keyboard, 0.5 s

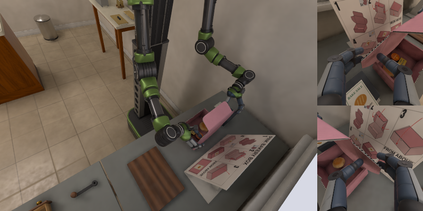R 293 688 308, 84 52 -12, -13 -3 -99, 31, tips 0 -24 146, 12 23 147, -12 23 147. L 543 690 511, -6 52 -85, -100 3 8, 30, tips 0 24 145, 12 -23 146, -12 -23 146. Base. Camera 887, 9 80 60, 99 -11 0

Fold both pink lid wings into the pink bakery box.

R> f1 x1 L> f1
